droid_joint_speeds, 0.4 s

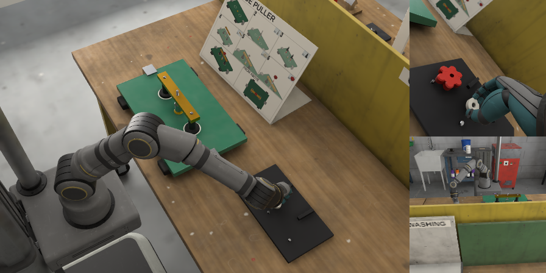R joints 27 42 -18 82 59 46 -86, 531 -273 34, 1 0 -100, 99 17 1, 21, tips 13 22 104, 17 56 105, 3 56 105. Torso joints 508. Base. Camera 30 -715 1176, 31 52 -79, 86 -51 0

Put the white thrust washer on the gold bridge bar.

[0.04, -0.53, 0.12, 0.39, 0.17, 0.02, -0.20, 0.92, 0.000, 0.000, 0.000, 0.000, 0.000, 0.000, 0.000, 0.000, 0.000, 0.000, 0.000, 0.000, 0.000]
